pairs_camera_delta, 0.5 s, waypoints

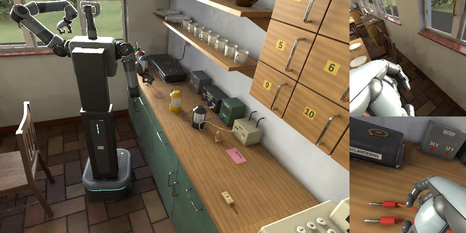R -246 -311 2087, -15 59 80, 99 3 17, 12, tips 17 26 107, 26 67 109, 6 43 75, -13 41 66. L -874 -671 1826, -6 51 86, 99 -7 11, 13, tips 17 -26 107, 26 -67 109, 6 -44 75, -13 -40 67. Base. Camera 1892, 7 -82 -57

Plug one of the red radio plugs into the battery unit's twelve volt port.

R: position x=-4 y=+5 z=+14 rotation rx=-0.1 ry=-0.1 rz=+0.0 grip=+1 thumb thumb_x=-1 thumb_y=-1 thumb_z=+0 index index_x=+0 index_y=+1 index_z=+0 middle middle_x=+0 middle_y=+0 middle_z=+0 ring ring_x=+0 ring_y=+0 ring_z=+0 | L: position x=+0 y=+0 z=+0 grip=+1 thumb thumb_x=+0 thumb_y=+1 thumb_z=+1 index index_x=+0 index_y=-1 index_z=+0 middle middle_x=+0 middle_y=+0 middle_z=+1 ring ring_x=+0 ring_y=-1 ring_z=+0 | base forward=+0 left=+0 turn_left=+0.0
